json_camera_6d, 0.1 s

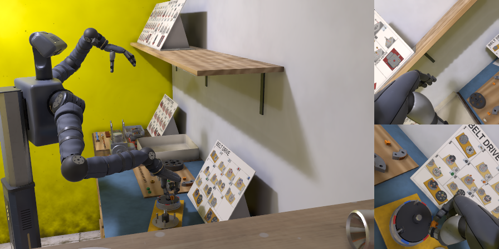R -67 302 1695, 4 98 21, 90 -13 41, 3, tips 15 34 125, 15 61 125, 7 45 64, -10 43 57, -22 42 52. L -329 -294 2046, 25 91 34, -96 28 -5, 96, tips 15 12 123, 21 -106 124, 4 -106 125, -13 -107 122, -28 -104 102. Camera 1609, -1 -97 -26
{"right": {"position": [-0.067, 0.302, 1.695], "rotation": [-0.432, -0.173, 0.885, 0.901, -0.125, 0.415], "gripper": 0.003, "thumb": [0.015, 0.034, 0.125], "index": [0.015, 0.061, 0.125], "middle": [0.007, 0.045, 0.064], "ring": [-0.010, 0.043, 0.057], "little": [-0.022, 0.042, 0.052]}, "left": {"position": [-0.329, -0.294, 2.046], "rotation": [0.146, 0.315, -0.938, -0.958, 0.280, -0.055], "gripper": 0.096, "thumb": [0.015, 0.012, 0.123], "index": [0.021, -0.106, 0.124], "middle": [0.004, -0.106, 0.125], "ring": [-0.013, -0.107, 0.122], "little": [-0.028, -0.104, 0.102]}}

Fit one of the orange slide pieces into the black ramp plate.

{"right": {"position": [-0.067, 0.303, 1.696], "rotation": [-0.440, -0.188, 0.878, 0.897, -0.135, 0.420], "gripper": 0.000, "thumb": [0.016, 0.043, 0.122], "index": [0.017, 0.053, 0.123], "middle": [0.006, 0.044, 0.064], "ring": [-0.010, 0.042, 0.057], "little": [-0.021, 0.041, 0.052]}, "left": {"position": [-0.329, -0.294, 2.046], "rotation": [0.146, 0.315, -0.938, -0.958, 0.280, -0.055], "gripper": 0.096, "thumb": [0.015, 0.012, 0.123], "index": [0.021, -0.106, 0.124], "middle": [0.004, -0.106, 0.125], "ring": [-0.013, -0.107, 0.122], "little": [-0.028, -0.104, 0.102]}}
